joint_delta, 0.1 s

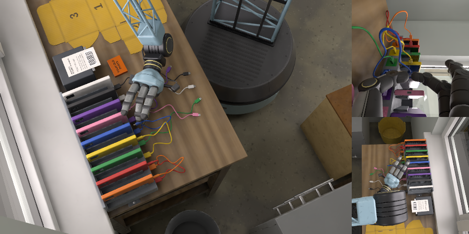R joints 44 76 15 117 -48 -86 -17, 727 -159 830, 98 18 -3, 3 -4 100, 4, tips 0 -16 159, 30 95 176, 0 12 161, -30 94 176. Torso joints 563. Camera 1074 107 2052, -31 -13 -94, -38 92 0

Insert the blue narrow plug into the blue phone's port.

R499500500496501502502496t500509494i500499500m500485491r500500500
